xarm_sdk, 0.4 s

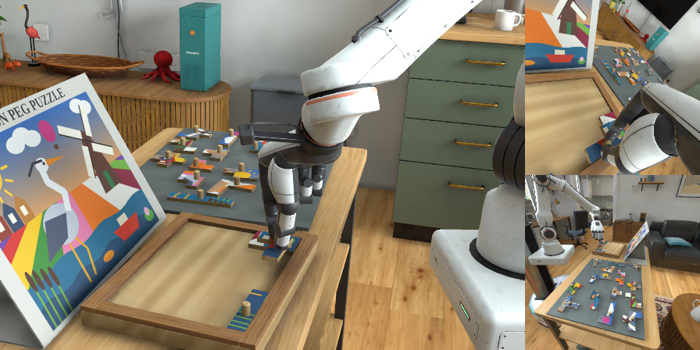R 480 68 845, 1 -1 -100, 24 -97 1, 0, tips 21 51 177, 23 81 179, 9 62 96, -14 58 85, -31 58 77. Base. Camera 555 983 1301, -5 -93 -37, -100 4 3
arm.set_servo_cartesian([479.7, 68.1, 845.4, 179.3, -0.7, 13.8])
arm.set_gripper_position(0)
arm.move_thumb(21.3, 51.3, 176.8)
arm.move_index(22.6, 80.6, 178.6)
arm.move_middle(9.1, 62.3, 95.9)
arm.move_ring(-13.9, 58.4, 85.3)
arm.move_little(-30.6, 57.8, 77.2)
base.move(0.0, 0.0, 0.0)

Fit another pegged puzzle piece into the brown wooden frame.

arm.set_servo_cartesian([478.9, 70.6, 829.9, 180.0, -0.1, 13.7])
arm.move_thumb(22.2, 56.1, 175.5)
arm.move_index(22.9, 76.0, 177.3)
arm.move_middle(9.0, 62.2, 96.1)
arm.move_ring(-14.1, 58.0, 85.8)
arm.move_little(-30.1, 57.7, 77.1)
base.move(0.0, 0.1, 0.0)
